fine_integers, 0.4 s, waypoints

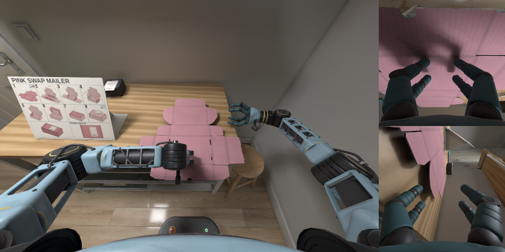R 604 -221 79, 31 94 -17, 5 17 98, 69, tips 19 -43 131, 19 43 131, -19 43 131, -19 -43 131. L 386 39 22, 42 0 -91, 0 100 1, 44, tips 18 30 131, 19 -30 131, -19 -30 131, -19 30 131. Base. Head 0 50. Camera 131 -2 548, 64 0 -77, 0 -100 0
60363,-22133,7866,3541,22364,18738,6921,1852,-4283,13123,1857,4258,13138,-1857,4274,13103,-1857,-4270,13103,38623,3870,2189,81,27044,59,4377,1845,3010,13142,1857,-2987,13108,-1857,-2970,13110,-1857,2977,13105,0,0,0,-12,8712

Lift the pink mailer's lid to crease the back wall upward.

60216,-21619,6991,3351,21677,19539,6952,1852,-4300,13123,1857,4286,13138,-1857,4302,13103,-1857,-4301,13103,38629,3947,1367,119,27073,73,4426,1845,3020,13140,1857,-3027,13127,-1857,-3056,13091,-1857,2996,13103,-6,0,-1,-18,8711
